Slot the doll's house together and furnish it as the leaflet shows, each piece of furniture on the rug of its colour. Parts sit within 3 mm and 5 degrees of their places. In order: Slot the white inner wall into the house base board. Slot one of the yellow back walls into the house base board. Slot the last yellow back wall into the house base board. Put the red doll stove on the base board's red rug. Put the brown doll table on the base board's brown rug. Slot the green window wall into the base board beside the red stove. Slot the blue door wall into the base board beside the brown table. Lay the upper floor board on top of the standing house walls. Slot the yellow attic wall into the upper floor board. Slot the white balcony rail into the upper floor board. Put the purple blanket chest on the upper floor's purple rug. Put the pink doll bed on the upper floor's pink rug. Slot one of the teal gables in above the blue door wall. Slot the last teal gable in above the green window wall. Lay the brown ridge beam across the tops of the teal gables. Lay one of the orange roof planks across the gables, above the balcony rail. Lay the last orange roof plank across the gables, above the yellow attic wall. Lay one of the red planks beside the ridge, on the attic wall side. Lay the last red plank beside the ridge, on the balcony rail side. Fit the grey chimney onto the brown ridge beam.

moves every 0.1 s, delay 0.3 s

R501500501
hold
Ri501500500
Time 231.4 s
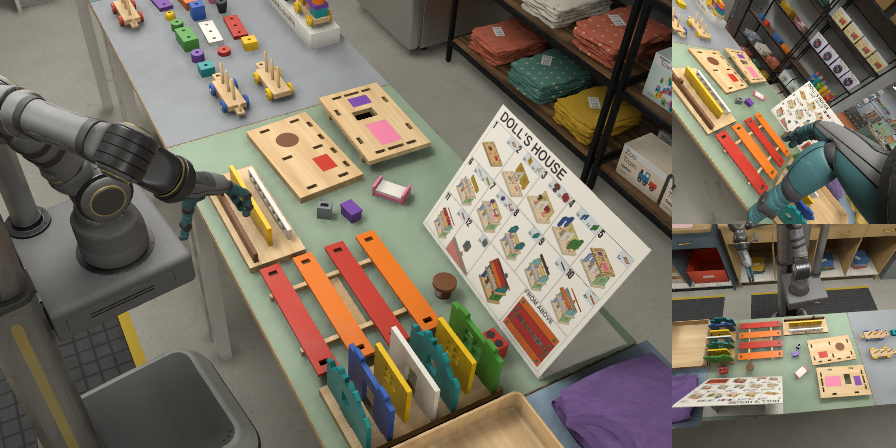C545 R456695451500600500582500557080t513490603i520589604m505590605e375664479

Rm501500500
Ri502500500m502500500
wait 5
R501497500
R501491500e500491500
R501482500e500482500
R501473501e501474500
R501467501e502472500
R501467501e502472500
R501470501e501472500
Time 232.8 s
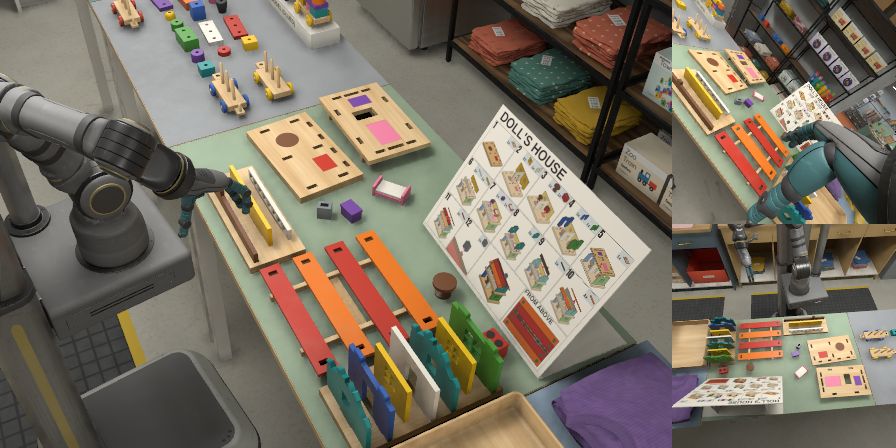C545 R456692451500600500582500557080t513490603i520589604m505590605e375660479

R502473501e500472500
R502473500e500472500
R501475500e499472500
R501480500e498475500
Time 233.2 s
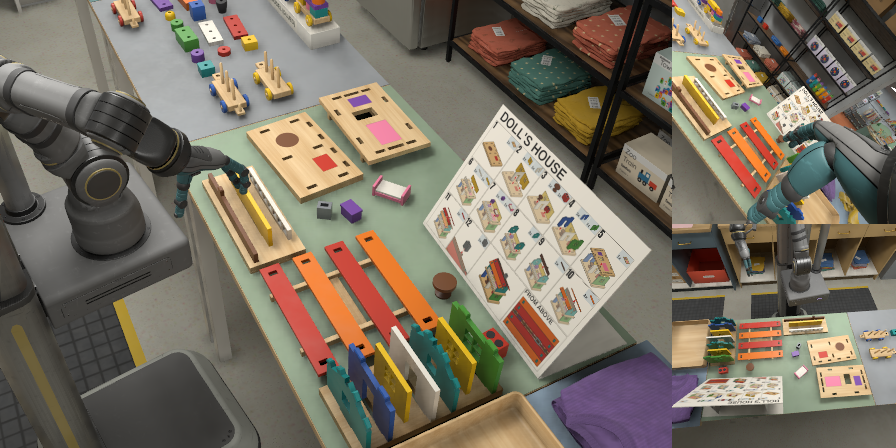C545 R456683451500600500582500557080t513490603i520589604m505590605e375653479

hold
R501495501
hold
hold
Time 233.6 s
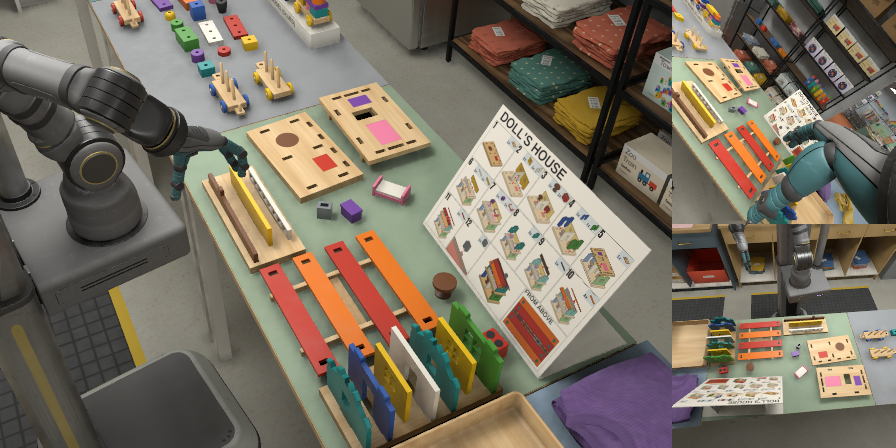C545 R456674450500600500582500557080t513490603i520589604m505590605e375643479

hold
B504495496
B511483488
B520470479
B527461473
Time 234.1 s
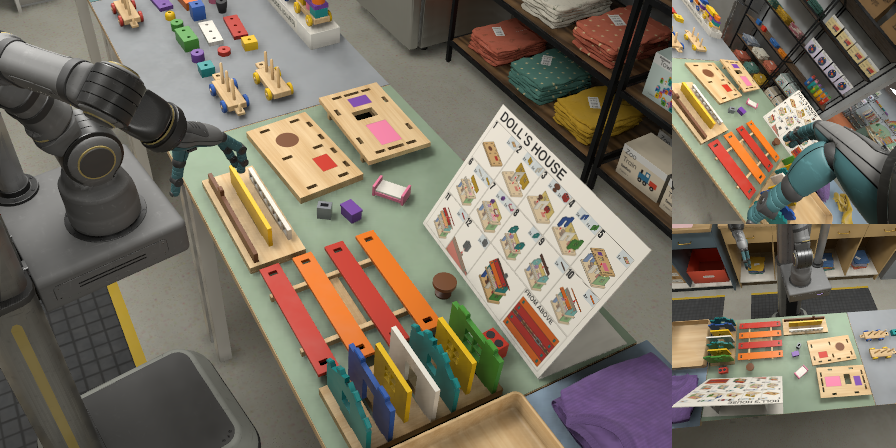C545 R456673451500600500582500557080t513490603i520589604m505590605e375642479

B530456470
B529457470
B525463474
B518473481
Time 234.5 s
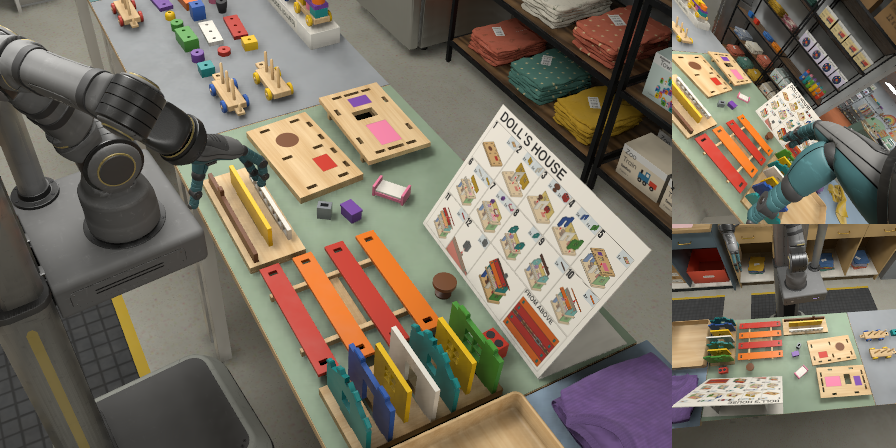C545 R468673440500600500586500551080t513490603i520589604m505590605e392642472

B509486490
hold
hold
hold
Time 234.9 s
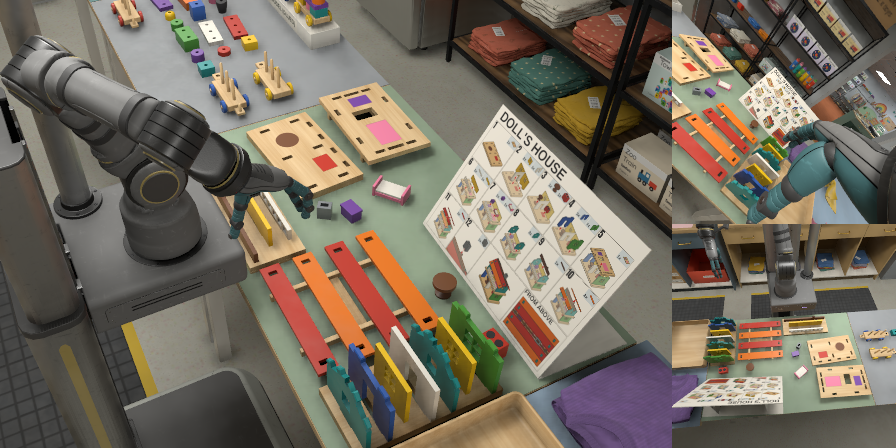C545 R480674428500600500589500545080t513490603i520589604m505590605e403642467

hold
R505497500500505500500
R508496500501511500500t500502501i500495501m500497500
R513500500502520499500t500508501i500489501m500492500
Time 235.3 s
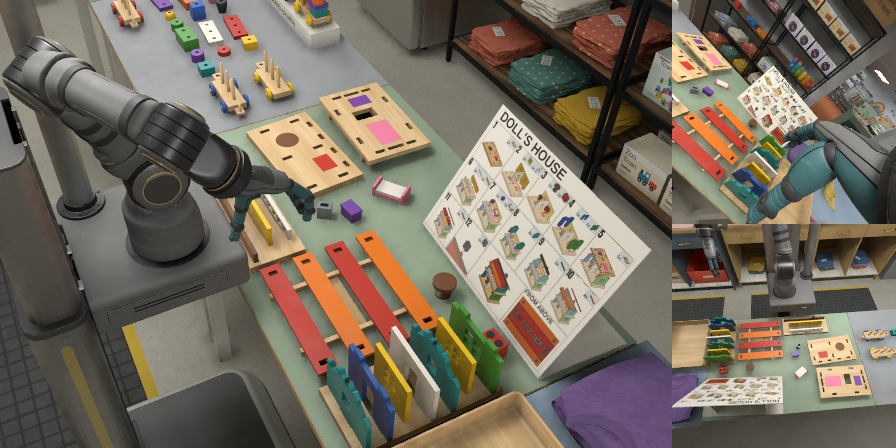C545 R480673427500600500589500545080t513490603i520589604m505590605e404642466

R517506501502527499500t500512501i500486501m500488500
R521513500503534499500t500512501i500488500m500488500
R523518500503537499500i500489500m500488500
R524522500503539499500t500506499i500489500m500488500
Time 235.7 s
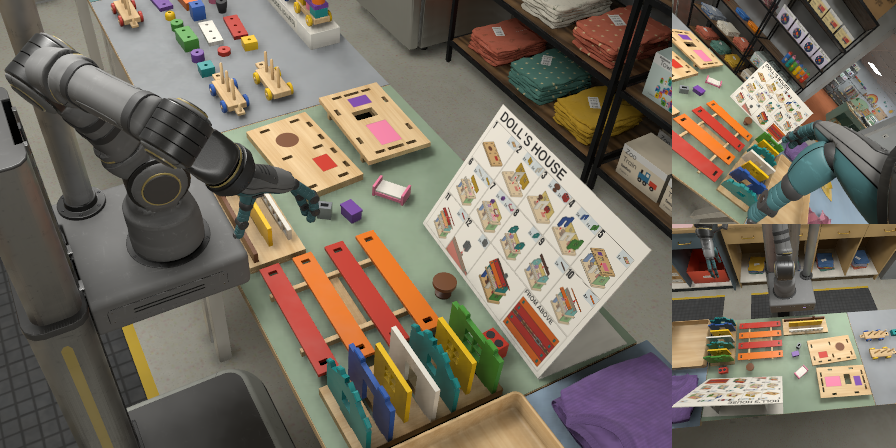C545 R483673427500600502595499532077t513493604i520581606m505585605e404641470

R524524500503539499500t500503498i500489500m500488500
R524525501503539498500t500506499i500488500m500488500
R524525501503539498500t500510500i500489500m500488500
R524525501503540498500t500511500i500494500m500493500
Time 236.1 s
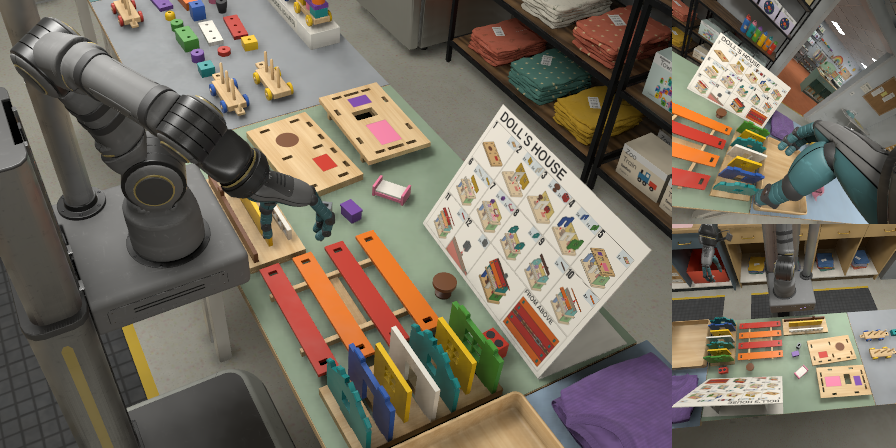C545 R489678427502600504600498497053t513504605i520568606m505571605e404640475

R524525500502540498500t500511500i500496500m500495500
R524526500502540498500t500511500m500496500
R524526501502539497500t500503499i500497499m500497499
R525526501502539497500t501511497i499493498m500492497
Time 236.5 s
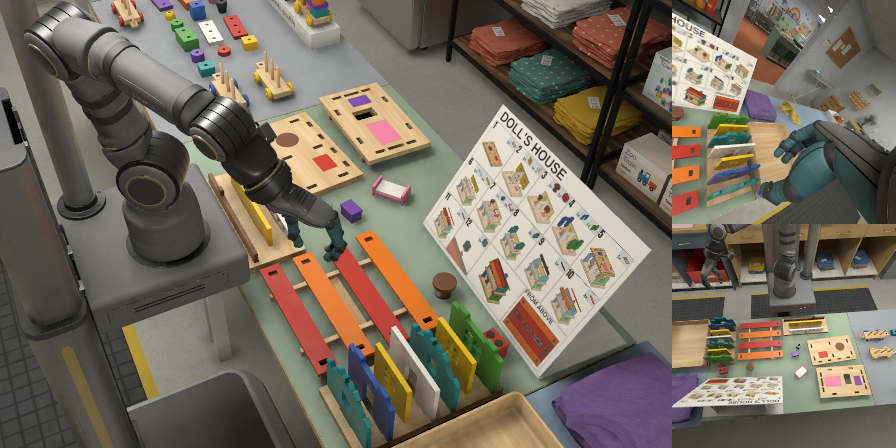C545 R496686427505600506589498454031t513513605i520556606m505558605e408638483

R525525501502540497500t500503500i500501500m500499500
R525526501501540497500t500508498i500498499m500497499
R525526501501540496500t499497502i501504501m500503502
R525525501500540496500t499498501
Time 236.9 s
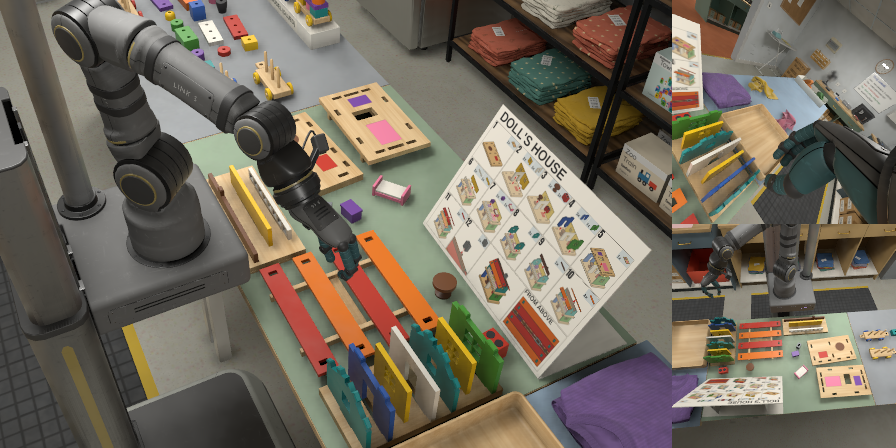C545 R504694427509599504561498421017t513522604i520552605m505553604e417635487

R524525501500540496500m500503501
R525525501499540496500i500501500
R524525501499540496500
R524526501499540496500
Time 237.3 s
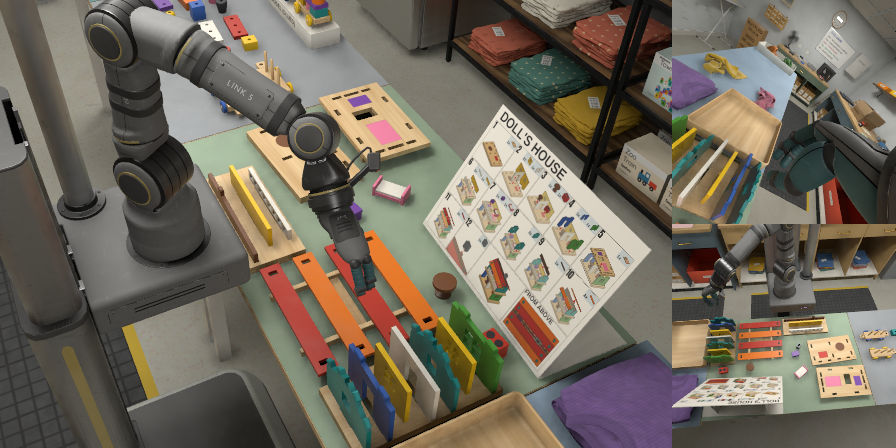C545 R512704427514599500515498401016t512524605i520554605m505553605e433635483

R524527501498540496500
R524529502498540496500
R524531502498540497500
R524535501499540497500
